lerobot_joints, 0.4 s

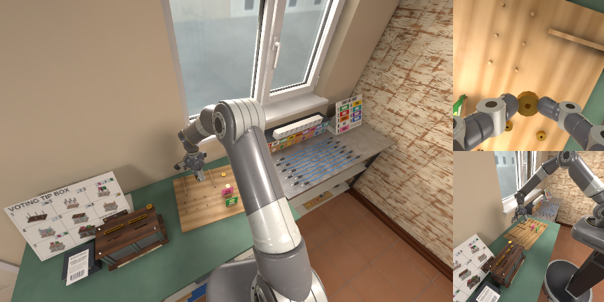R joints -11 45 13 91 -27 52 -9, 629 207 197, 1 0 -100, 91 42 1, 19, tips 0 -23 175, 30 95 176, 0 19 176, -30 95 176. Torso joints 871. Base. Camera 21 144 964, 71 -11 -70, -15 -99 0
{"j1.pos": -10.7, "j2.pos": 45.1, "j3.pos": 13.1, "j4.pos": 91.1, "j5.pos": -27.3, "j6.pos": 52.4, "j7.pos": -9.2, "grip.pos": 13, "thumb_x.pos": 0.0, "thumb_y.pos": -23.1, "thumb_z.pos": 174.6, "index_x.pos": 30.3, "index_y.pos": 94.8, "index_z.pos": 176.4, "middle_x.pos": 0.0, "middle_y.pos": 19.4, "middle_z.pos": 176.3, "ring_x.pos": -30.3, "ring_y.pos": 95.0, "ring_z.pos": 176.0, "t1.pos": 871.0, "forward.pos": 0.0, "left.pos": 0.0, "turn_left.pos": 0.0}

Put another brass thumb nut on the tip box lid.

{"j1.pos": -13.6, "j2.pos": 44.8, "j3.pos": 19.9, "j4.pos": 88.2, "j5.pos": -33.3, "j6.pos": 58.0, "j7.pos": -28.9, "grip.pos": 3, "thumb_x.pos": 0.0, "thumb_y.pos": -1.7, "thumb_z.pos": 165.6, "index_x.pos": 30.3, "index_y.pos": 94.9, "index_z.pos": 176.3, "middle_x.pos": 0.0, "middle_y.pos": -12.1, "middle_z.pos": 161.4, "ring_x.pos": -30.3, "ring_y.pos": 95.2, "ring_z.pos": 175.8, "t1.pos": 871.0, "forward.pos": -0.1, "left.pos": 0.0, "turn_left.pos": 0.0}
